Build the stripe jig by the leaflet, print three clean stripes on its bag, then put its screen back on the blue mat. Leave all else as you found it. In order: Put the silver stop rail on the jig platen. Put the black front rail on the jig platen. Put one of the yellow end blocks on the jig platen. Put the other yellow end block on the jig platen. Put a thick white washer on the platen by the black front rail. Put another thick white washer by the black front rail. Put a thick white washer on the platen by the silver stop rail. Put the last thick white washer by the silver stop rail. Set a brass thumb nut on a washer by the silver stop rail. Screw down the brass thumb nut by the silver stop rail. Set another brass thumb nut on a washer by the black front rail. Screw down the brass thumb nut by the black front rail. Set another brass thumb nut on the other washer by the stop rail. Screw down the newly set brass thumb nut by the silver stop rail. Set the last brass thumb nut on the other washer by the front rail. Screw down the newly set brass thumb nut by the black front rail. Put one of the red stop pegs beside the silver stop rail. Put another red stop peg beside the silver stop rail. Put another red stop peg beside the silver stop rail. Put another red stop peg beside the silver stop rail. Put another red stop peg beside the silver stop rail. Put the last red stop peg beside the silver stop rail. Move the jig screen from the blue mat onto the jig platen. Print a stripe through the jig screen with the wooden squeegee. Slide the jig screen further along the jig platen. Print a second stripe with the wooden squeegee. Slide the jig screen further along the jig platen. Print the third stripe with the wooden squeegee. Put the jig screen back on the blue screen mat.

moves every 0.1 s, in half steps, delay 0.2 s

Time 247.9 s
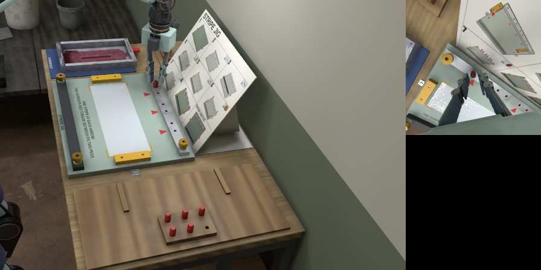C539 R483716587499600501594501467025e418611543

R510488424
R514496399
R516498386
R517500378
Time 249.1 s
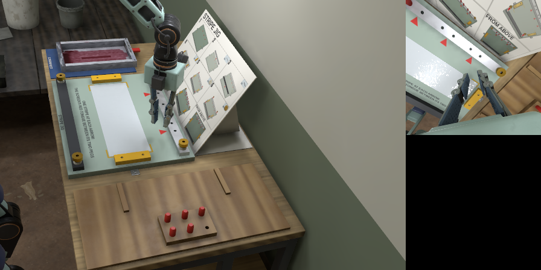C539 R492711521500600501594501466025e425585516

R516498381
R517500375
R517500378
R517500378
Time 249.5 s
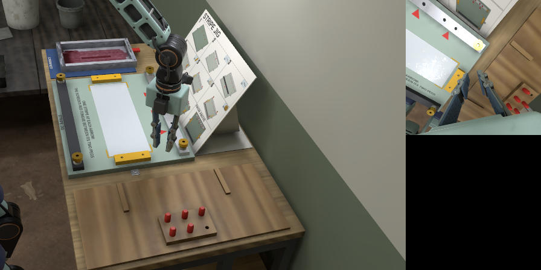C539 R496710498500600501594501466025e431583504

R515500379
R515500376
R516498386
R513500400
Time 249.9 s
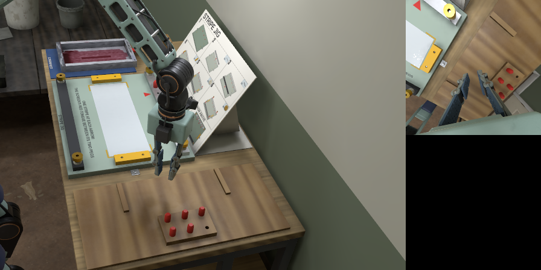C539 R500710467499600501594501466025e436584490

R510508418
R509518444499502499500
R506526471
R502526487
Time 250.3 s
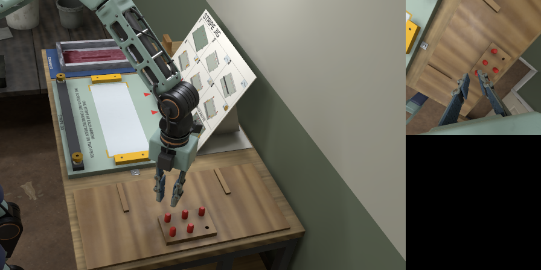C539 R503711447500600501594501466025e440587478

R500518497
hold
hold
hold
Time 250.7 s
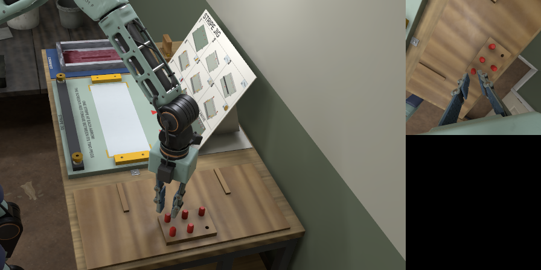C539 R503716444500600501594500465025e443591476

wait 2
R501506504
R503512506
R501518504
R500522500
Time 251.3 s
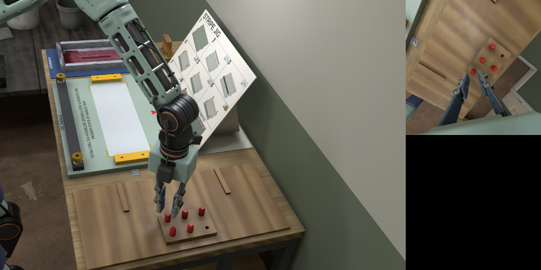C539 R503716445500600500594500465025e443591476

R500524500
R500522500
R500518500
R499512499
